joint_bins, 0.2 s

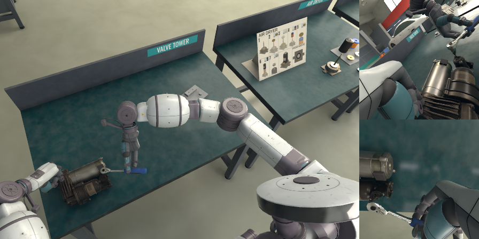R joints 124 1 -86 63 -59 96 -78, 675 273 124, -80 50 -33, 19 -31 -93, 13, tips 21 41 152, 33 71 154, 9 76 154. L joints 110 68 -68 69 124 -68 -64, 812 538 97, 12 -16 -98, -54 81 -20, 0, tips 30 -55 100, 25 -63 154, 8 -54 93. Torso joints 276. Base. Camera 209 401 1134, 45 -37 -81, -58 -81 5

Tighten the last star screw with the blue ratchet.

128 146 127 175 123 80 200 0 128 128 128 128 128 128 128 128 128 128 128 128 128 128 128 128 0 128 128 128 127 128 127 128 128 128 128 128 128 128
